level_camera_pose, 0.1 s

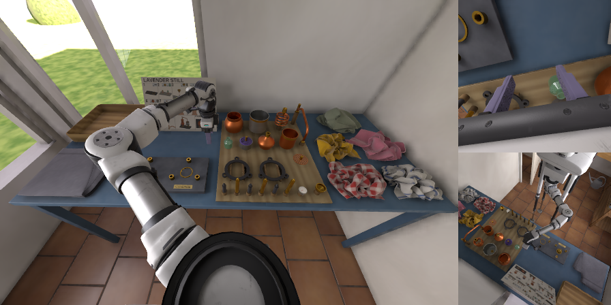R -92 492 561, 0 100 0, 2 0 100, 68. Base. Camera 613, 0 74 68, 100 0 0
R477623390500600500502500600068 B500500500

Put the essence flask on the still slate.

R489624396500600500502500600068
